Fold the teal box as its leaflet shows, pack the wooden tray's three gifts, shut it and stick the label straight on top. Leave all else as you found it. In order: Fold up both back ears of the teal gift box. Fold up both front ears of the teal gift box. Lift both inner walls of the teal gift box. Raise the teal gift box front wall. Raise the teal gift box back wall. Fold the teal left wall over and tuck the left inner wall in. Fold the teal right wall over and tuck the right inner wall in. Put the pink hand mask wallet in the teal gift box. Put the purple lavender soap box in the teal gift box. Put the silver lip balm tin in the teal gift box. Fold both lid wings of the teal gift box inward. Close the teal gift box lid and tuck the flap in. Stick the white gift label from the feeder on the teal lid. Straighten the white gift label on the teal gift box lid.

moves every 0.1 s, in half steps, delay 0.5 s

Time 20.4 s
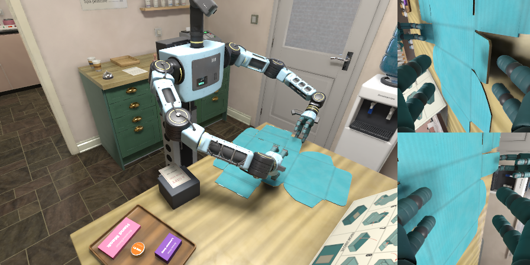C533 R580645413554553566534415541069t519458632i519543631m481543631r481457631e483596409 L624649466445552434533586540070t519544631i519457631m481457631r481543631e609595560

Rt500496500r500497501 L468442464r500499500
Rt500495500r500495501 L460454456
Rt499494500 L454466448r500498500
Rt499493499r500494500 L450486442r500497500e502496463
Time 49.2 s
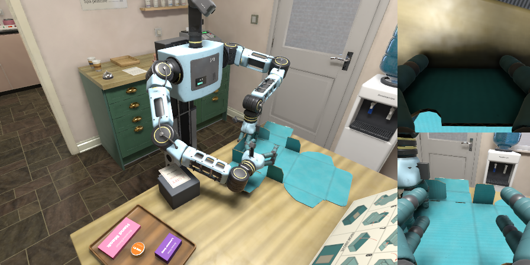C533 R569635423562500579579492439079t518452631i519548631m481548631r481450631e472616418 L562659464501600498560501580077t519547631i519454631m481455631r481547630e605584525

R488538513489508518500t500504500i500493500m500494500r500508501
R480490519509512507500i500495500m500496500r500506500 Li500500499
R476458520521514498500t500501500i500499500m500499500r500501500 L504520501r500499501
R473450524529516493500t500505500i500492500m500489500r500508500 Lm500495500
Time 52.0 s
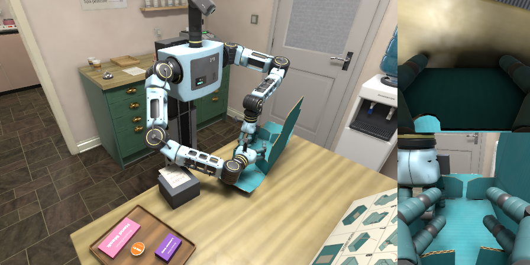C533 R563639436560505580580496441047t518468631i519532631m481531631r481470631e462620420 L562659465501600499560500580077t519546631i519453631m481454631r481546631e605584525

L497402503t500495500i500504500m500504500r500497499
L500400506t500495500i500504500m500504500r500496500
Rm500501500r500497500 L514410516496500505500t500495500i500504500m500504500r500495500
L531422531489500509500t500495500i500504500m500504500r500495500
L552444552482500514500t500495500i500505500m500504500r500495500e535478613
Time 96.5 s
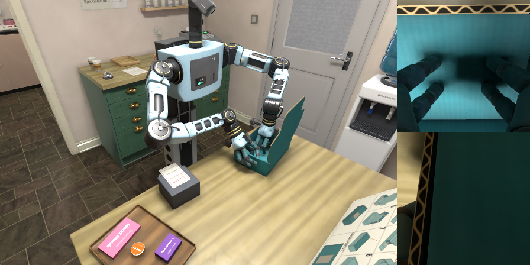C533 R559653424553571454566499575018t518484629i519519628m481512629r481485630e465608411 L580659457500600499566500575047t518531631i519468631m481468631r481530631e606585527

R503510490 Lt500498501i500497501m500499501r500506501
R502502492496500499500 Lt500499501i500496501m500498501r500506501
R502498492 Li500495501m500497501r500505501
R500496492 Lt500500501i500495501r500504501
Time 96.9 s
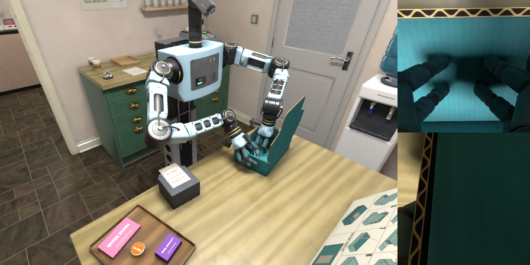C533 R560653424553571454566499575018t519484629i519519628m481512629r481485630e464608411 L580659458500600500566500575035t518528630i519477629m481476630r481519629e605585527

R500494492496500499500 Li500495501m500496501r500504501
Li500495501
hold
Lt500501500i500495501m500495501r500504501
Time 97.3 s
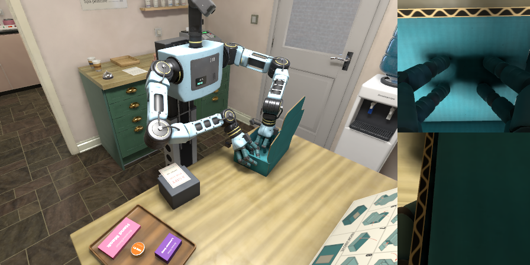C533 R559653424553571454566499575018t519485629i519518628m481512628r481485630e464608411 L580659458500600500566500575035t518529630i519477630m481476630r481524630e605585526

hold
hold
Lt500501501r500504501
hold
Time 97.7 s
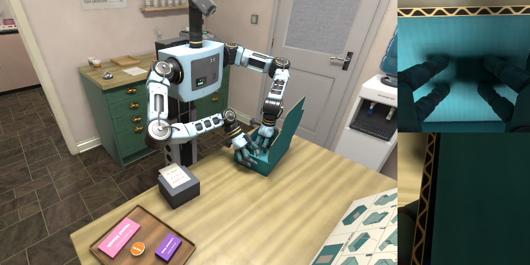C533 R560653424553572455565499576017t519485629i519518628m481512629r481485630e464608411 L580659458500600501566499575036t518528630i519476630m481476630r481525630e606585527

hold
hold
hold
hold
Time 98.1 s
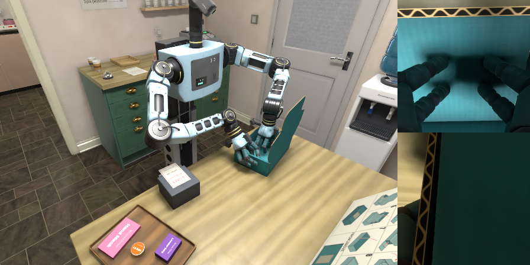C533 R560652424553571454565499576016t519486628i519517628m481512629r481486630e464608411 L580659458500600500566500575037t518529630i519476630m481476630r481525630e606585527

hold
hold
Ri500476488m500477486
hold
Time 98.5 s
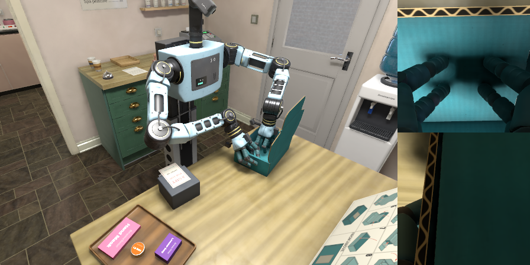C533 R560652424553571454566500576013t519486628i519516628m481511628r481486630e464608411 L580659458500600501566499575037t518529630i519476630m481476629r481525630e606585527

hold
Ri500478489
hold
hold
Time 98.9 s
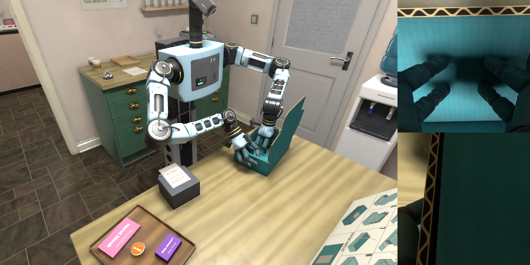C533 R560652423553571454566500575011t519487628i519514627m481511628r481487630e464608411 L580659458500600501566499575037t518529630i519476630m481476629r481525630e606585527

hold
hold
Ri500480491m500478487
hold
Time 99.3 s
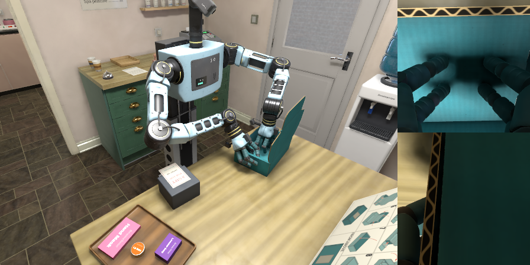C533 R560652423553571454566500575009t519487628i519512627m481510628r481488629e464608411 L580659458500600501566499575037t518529630i519476630m481476629r481525630e606585527

Ri500485492r500523486
R500496500505500495500
R502498501511500489500
R500498500517500484500
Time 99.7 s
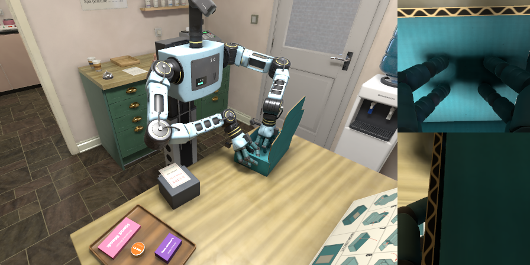C533 R559652423553571453566500575004t519489627i519509626m481509627r481490629e464608411 L580659457500600501566500575037t518529630i519476629m481476629r481525630e606585527

R498496499519500483500
R498496499514500485500
Ri500486493m500476485r500520487
hold
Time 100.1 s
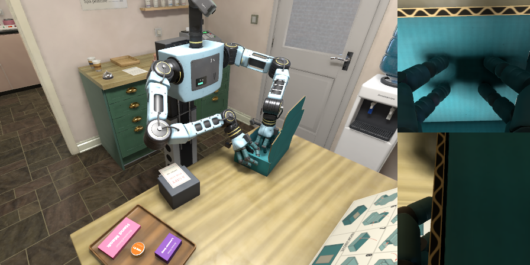C533 R559652423554571455566498575003t519489627i519509626m481510628r481490629e464608411 L580659457500600501566499575037t518529630i519476629m481476629r481525630e606585527

hold
Rm500474484r500518489
hold
hold
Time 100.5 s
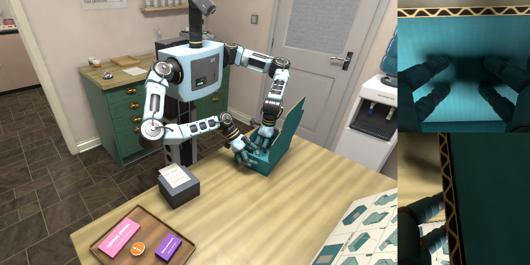C533 R559652423560570462565486575004t519488628i519508626m481512628r481492628e459607411 L580659457500600501566499575037t518529630i519476629m481476629r481526630e606585527

R504500499490502506500t500511495i500489495m500479488r500515491
R509504498480502513500t500508497i500494497m500484491r500511494
R509510498474502518500t500505498i500497499m500488493r500507496
R508514500475502516500t500503499i500499500m500491495r500505497
R504516499483502510500t499502500i500501501m500493497r500505497
R504518499489502503500t499501501i500501501m500494498r500505498
R502520499i500501500m500496498r500505498
